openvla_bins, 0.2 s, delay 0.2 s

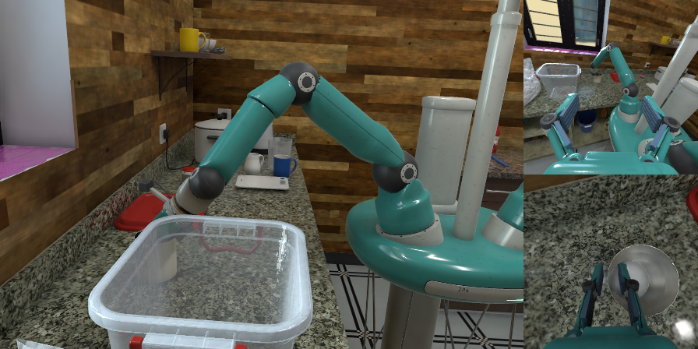R -267 168 903, -67 65 36, 26 -25 93, 25. L 644 -138 643, -93 -5 35, 35 -35 87, 96. Camera 1324, 5 -96 -27

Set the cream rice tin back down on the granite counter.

129 126 127 128 128 128 112 128 128 128 128 128 128 255
